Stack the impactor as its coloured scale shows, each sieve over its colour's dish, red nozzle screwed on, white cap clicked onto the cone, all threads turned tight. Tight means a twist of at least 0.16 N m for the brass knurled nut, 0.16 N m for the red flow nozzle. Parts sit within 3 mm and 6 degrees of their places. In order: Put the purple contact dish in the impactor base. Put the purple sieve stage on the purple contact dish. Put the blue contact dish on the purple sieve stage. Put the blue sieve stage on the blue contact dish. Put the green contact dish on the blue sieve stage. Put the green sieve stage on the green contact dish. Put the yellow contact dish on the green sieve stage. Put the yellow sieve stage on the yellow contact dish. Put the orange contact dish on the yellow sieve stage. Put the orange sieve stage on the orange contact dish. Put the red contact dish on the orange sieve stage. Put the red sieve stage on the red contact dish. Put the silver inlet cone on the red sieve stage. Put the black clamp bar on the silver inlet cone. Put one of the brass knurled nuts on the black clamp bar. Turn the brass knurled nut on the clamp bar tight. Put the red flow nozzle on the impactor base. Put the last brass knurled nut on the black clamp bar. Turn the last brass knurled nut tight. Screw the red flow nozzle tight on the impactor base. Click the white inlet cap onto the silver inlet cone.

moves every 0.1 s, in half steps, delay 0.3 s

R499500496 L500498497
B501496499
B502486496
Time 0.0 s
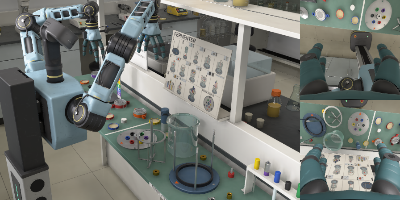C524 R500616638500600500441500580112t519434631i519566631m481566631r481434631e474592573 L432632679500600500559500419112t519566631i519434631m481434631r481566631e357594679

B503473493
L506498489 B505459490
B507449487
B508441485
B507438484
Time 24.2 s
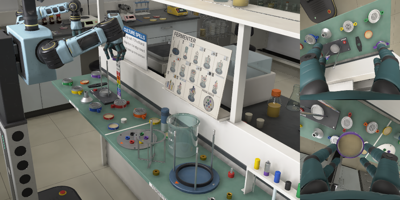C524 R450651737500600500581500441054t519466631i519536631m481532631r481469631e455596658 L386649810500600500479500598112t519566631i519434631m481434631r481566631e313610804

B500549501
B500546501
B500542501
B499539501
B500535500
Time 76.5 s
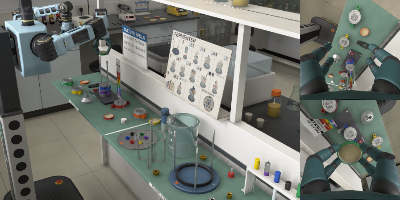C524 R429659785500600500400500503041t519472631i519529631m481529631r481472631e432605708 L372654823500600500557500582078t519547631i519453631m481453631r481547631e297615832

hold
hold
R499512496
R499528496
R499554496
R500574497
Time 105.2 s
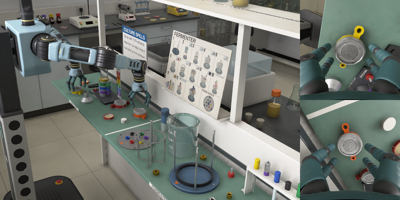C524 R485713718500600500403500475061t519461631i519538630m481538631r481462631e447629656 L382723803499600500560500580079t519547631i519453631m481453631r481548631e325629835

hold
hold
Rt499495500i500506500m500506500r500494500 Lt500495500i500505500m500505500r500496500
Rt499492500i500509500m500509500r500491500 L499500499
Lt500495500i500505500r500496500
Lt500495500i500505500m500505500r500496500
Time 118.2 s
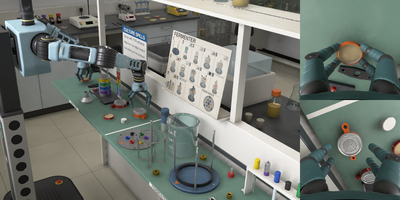C524 R485713718500600500403500475077t518454631i519547631m481547631r481453631e448628657 L388720842500600500563500577041t519528630i519471631m481471631r481528631e322628835

L548356429e527456499
L548356429
L548356429
L548358426
L552362422
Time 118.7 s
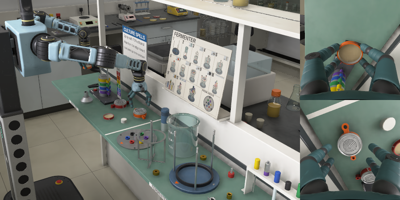C524 R485713717500600500403500475077t518454631i519547631m481547631r481453631e448628657 L397693830500600500563499578041t519528630i519471631m481471631r481528631e322620836

L561376411
L569396397e593450472
L580430382e610458460
L587460373e619468449
L585486375e613480443
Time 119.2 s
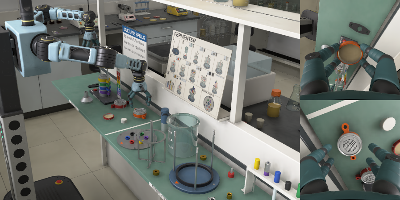C524 R484713718500600500403500475077t518454631i519547631m481547631r481453631e448628657 L408665815500600500563500578041t519528630i519471631m481471631r481528631e332611834

L578500385
L556512412
L537518441
L517516469
L507510487
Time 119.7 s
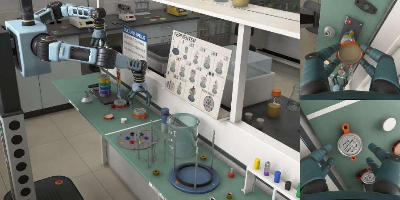C524 R485713717500600500403500475077t518454631i519547631m481547631r481453631e448628657 L426659790499600500563500578041t519528630i519471631m481471631r481528631e355604824

hold
hold
hold
hold
hold
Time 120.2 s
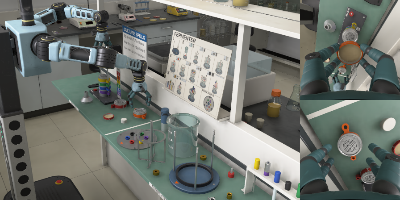C524 R485713717500600500403500475077t518454631i519547631m481547631r481453631e448628656 L430661785500600500563500578041t519528630i519471631m481471631r481528631e361604820

L496498501
L494500503
hold
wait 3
R499506499500504500500 L496514499
R499514499500508500500 L496532499
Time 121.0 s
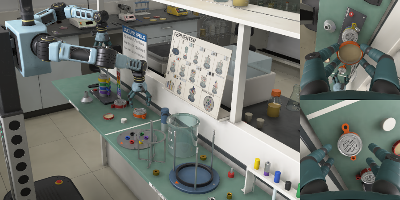C524 R485713717500600500403500475077t518454631i519547631m481547631r481453631e448628657 L429661785500600500563500578041t519528630i519471631m481471631r481528631e361605820

R499528499500512500500 L496558499
R497538500500516500500 L497580500
R497546500 L497594500
R497548500 L497598500
R496540499 L497596500
R497530497 L497590500
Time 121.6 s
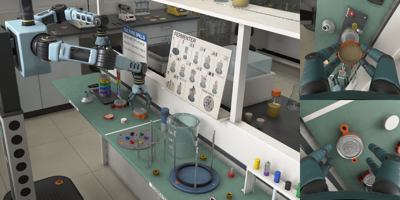C524 R485717717500600500402500481077t518454631i519547631m481547631r481453631e447630658 L429669785499600500563500578041t519528630i519471631m481471631r481528631e361608820

R499516499 L497572500
L497550500
L496530501
L497520500
hold
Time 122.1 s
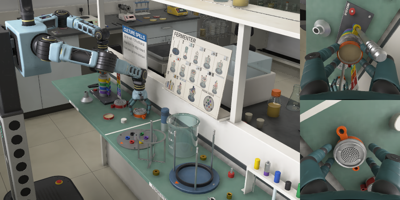C524 R485725717500600500401500484077t518454631i519547631m481547631r481453631e447634660 L429689785499600500563501578041t519528630i519471631m481471631r481528631e363617820

hold
L497500500
hold
hold
R497500500t500506500i500494500m500494500r500505500 Lt500494499i500510498m500510498r500490498
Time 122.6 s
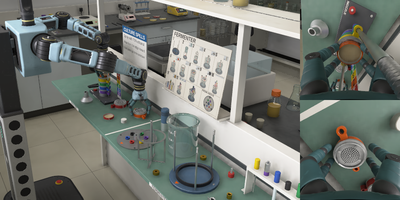C524 R485725717500600500401500484077t518454631i519547631m481547631r481453631e447634660 L429693785500600500563500578041t519528630i519471631m481471631r481528631e364619820

L497498500t501500500i500500499m500500501r500500501
Rt500506500i500494500m500494500r500505500 L497496500t500502500i500498500m500498500r500502500
Rt500506500i500494500m500494500r500505500 L497492500t500504500i500496500m500496500r500504500
Rt500506500i500494500m500494500r500505500 L497480500t499508500i500492500m500492499r500508499
Rt500501500i500494500m500494500r500505500 L497462500t499509500i500492500m500491499r500509499
Ri500500501m500500501r500505500 L497430500t500506500i500495500m500495500r500506500
Rt500503500i500496500m500496500r500503500 L497398500t500502500r500502500
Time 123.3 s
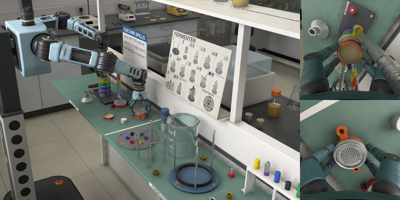C524 R485725717500600500401500484063t518461631i519540631m481540631r481459631e447634660 L429693785500600500563500578047t519531631i519468631m481468631r481532631e364619820

Rt500509499i500489499m500489499r500511499 L490370504
Rt500514498i500480497m500480497r500518497 L479356513e475436509
R497484500t500515498i500477496m500477496r500521496 L448370533
R497464500i500478497r500520497 L415394554
R497432500 L386432572
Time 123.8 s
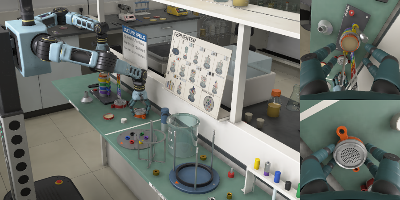C524 R485725717500600500401500484060t518462631i519539631m481539631r481462631e447634660 L429675785500600500563500578060t519538631i519462631m481462631r481538631e362612821

R496402501 L367460585
R493374504 L360478589
R489356511 L359486591
R477350525500498500500 L357488589
R463354542 L359490588
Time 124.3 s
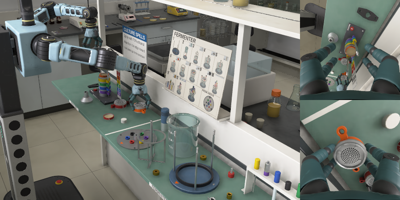C524 R485714717500600501401500484059t518463630i519538631m481538631r481463631e447630657 L410657798501600500563499578060t519538631i519462631m481462631r481538631e343605830

R448366564e504442530 L366490584
R435378579499498501500e504446547 L380490575
R428388589 L407492560
R425394595499496501500 L432496543
R424396593 L462498524
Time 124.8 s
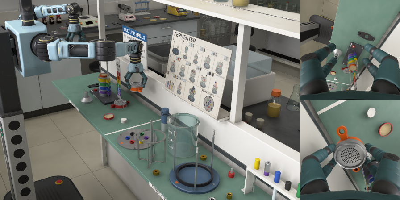C524 R479685725500600501401501483059t519463630i519538631m481538631r481463631e448619654 L382655816501600500563500578060t519538631i519462631m481462631r481538631e310611834

R424396593
R424396593500498500500
R422400595
R418408599501498501500
R414418603501498501500
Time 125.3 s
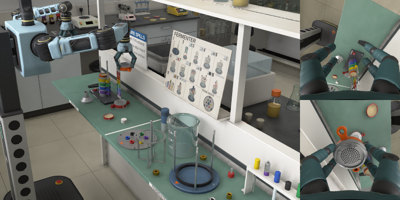C524 R463663745500600500402500481059t519463630i519538631m481538631r481463631e448609668 L371654823500600500563500578060t519538631i519462631m481462631r481538631e296616831

R410440610
R405460615
R403484618501498499500
R405506615
R420536598
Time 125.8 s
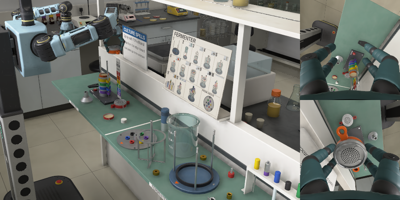C524 R446647767500600499402499480059t519463630i519538631m481538631r481463631e442601688 L371654823500600500563500578060t519538631i519462631m481462631r481538631e297616831

R438562574503498500500
R462568544
R482558518 L500498494
R494538503
hold
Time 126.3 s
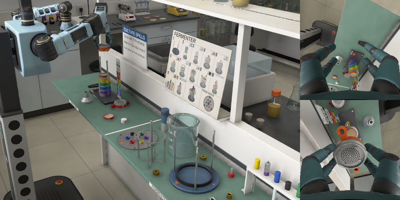C524 R429652788500600499402500478059t519463630i519538631m481538631r481463631e429602710 L370654823500600500563500578060t519538631i519462631m481462631r481538631e297616831

hold
hold
hold
R500498497
hold
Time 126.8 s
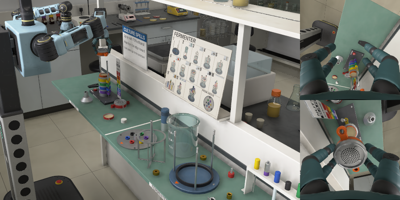C524 R428658789500600500402500478059t519463630i519538631m481538631r481463631e428606713 L371654823500600500563500578060t519538631i519462631m481462631r481538631e297616831

hold
hold
hold
R500498494 L500498494
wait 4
R501504482500498500500
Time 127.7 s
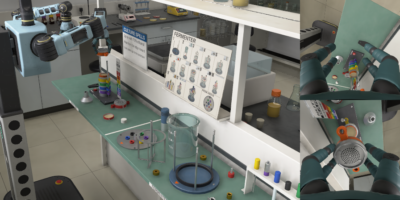C524 R428658789500600500402500478059t519463630i519538631m481538631r481463631e428606712 L371654823500600500563500578060t519538631i519462631m481462631r481538631e297616831

R503512469
R506524466
R504532473
R501532484
R499532493
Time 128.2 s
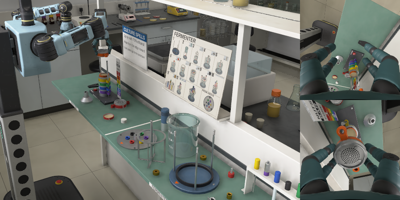C524 R428659787500600500403500478059t519463630i519538631m481538631r481463631e430606710 L371654823500600500563500578060t519538631i519462631m481462631r481538631e297616831

R499540496
R499556496
R499576496
R499590496
R499596496
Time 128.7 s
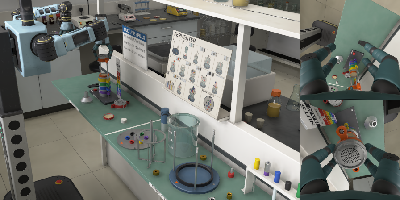C524 R429667785500600500403500477059t519463630i519538631m481538631r481463631e432609708 L371654823500600500563500578060t519538631i519462631m481462631r481538631e297616831

R499594496
R499574496
R499554496
R497532497
R499522496
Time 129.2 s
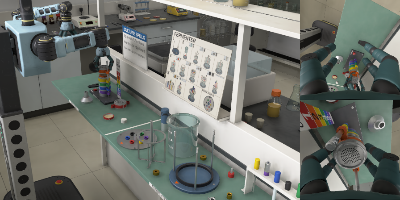C524 R429686785500600500403500477059t519463630i519538631m481538631r481463631e433617709 L371654823500600500563500578060t519538631i519462631m481462631r481538631e297616831

hold
hold
hold
Rt500510499i501484498m501484498r501515498
Rt500503500i500495500m500495500r500505500
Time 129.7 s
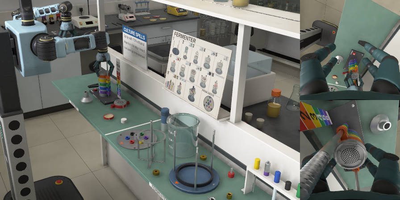C524 R429692785500600500403500477059t519463630i519538631m481538631r481463631e432621709 L371654823500600500563500578060t519538631i519462631m481462631r481538631e297616831

R499498496t500499500i500501500m500501500r500499500
R499494496t500497500i500503500m500503500r500497500
R500482497t500496500i500505500m500505500r500496500
R499464499t500491500i500510500m500510500r500491500
R499434499i500507500m500507500
R499406496t500496500r500495500
R501378490i500501500m500501500r500499500
R503368477
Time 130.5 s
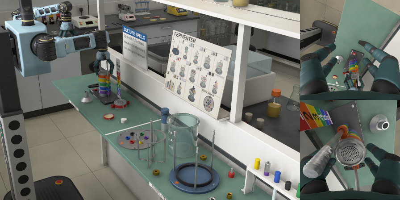C524 R429689785500600500403500477074t519455631i519545631m481545631r481456631e433620709 L371654823500600500563500578060t519538631i519462631m481462631r481538631e297616831

R508406441e528444449
R514462404500502500500
R520522376
R521560366
R521580366499502501500 L501498496
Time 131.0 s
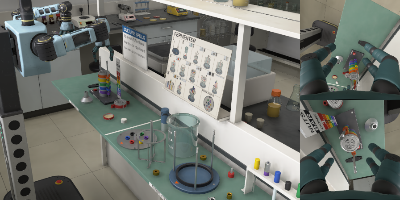C524 R430667780500600501403500477078t519453631i519547631m481547631r481453631e435609705 L371654823500600500563500578060t519538631i519462631m481462631r481538631e297616831

R518590366
R517592367497502503500
R517592367499502501500
R517592367499502501500
R520590367
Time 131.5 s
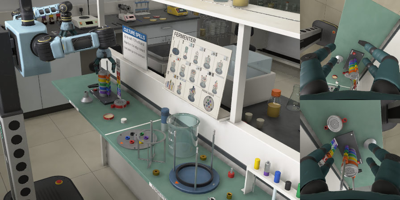C524 R434680754501600501402501479078t519453631i519547631m481547631r481453631e446610681 L371654823500600500563500578060t519538631i519462631m481462631r481538631e297616831

R518590368499502501500e493528391
R518588371
R515586383497502500500
R513580400
R508568426
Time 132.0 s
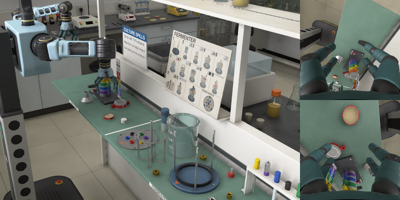C524 R439699727500600501402500481078t519453631i519547631m481547631r481453631e448618657 L371654823500600500563500578060t519538631i519462631m481462631r481538631e297616831

R504552453
R503530477
R501514490
hold
hold
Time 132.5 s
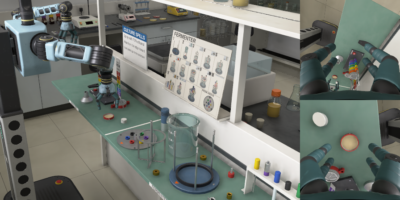C524 R441713710500600500402500481078t519453631i519547631m481547631r481453631e445623642 L371654823500600500563500578060t519538631i519462631m481462631r481538631e297615831

hold
hold
hold
R499500501
hold
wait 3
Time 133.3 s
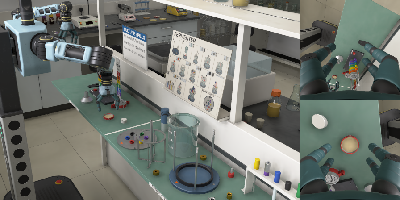C524 R442715710500600500402500481078t519453631i519547631m481547631r481453631e445624642 L371654823500600500563500578060t519538631i519462631m481462631r481538631e297615831

Rt500506500i500495500m500495500r500505500
R499502499
R499506499t500506500i500495500m500495500r500505500
R499514499t500505500i500495500m500495500r500505500
R500526497i500495500m500495500r500505500
R499538496t500504500i500494500m500494500r500506500
R499546496t500501500i500498500m500498500r500502500
